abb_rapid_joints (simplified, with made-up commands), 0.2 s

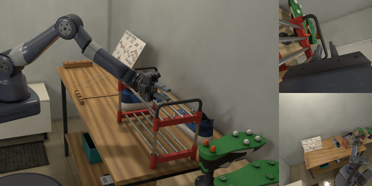R joints 48 62 59 -125 48 45, 464 -655 292, 8 -100 1, 0 1 100, 28. Torso joints 517. Base. Camera -300 -1458 765, 57 72 -39, 80 -60 5
MoveAbsJ [48.2,62.0,59.2,-124.6,47.6,45.4], v10, fine, tool0;
g_MoveTo 27.7;
Set_torso [517.4];
Set_base [0.0,0.0,0.0];

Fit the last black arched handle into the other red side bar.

MoveAbsJ [49.9,54.5,69.3,-127.8,48.1,49.2], v300, fine, tool0;
g_MoveTo 67.7;
Set_base [0.1,0.1,0.0];
